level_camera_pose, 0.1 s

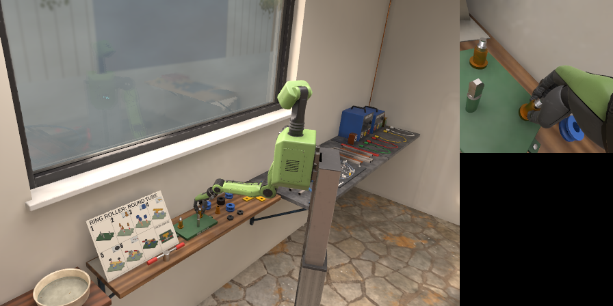R -119 1185 1847, -2 100 1, -90 -2 43, 14, tips 16 33 124, 23 64 126, 6 61 125, -11 43 56. Base. Camera 1243, 2 40 92, 100 -5 0
R470796712498600501410498543014t500500500i500500500m500500500r500500500 B500500500

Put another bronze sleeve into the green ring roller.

R470797712498600501410497544000t502519493i498487496m500492497r500499500
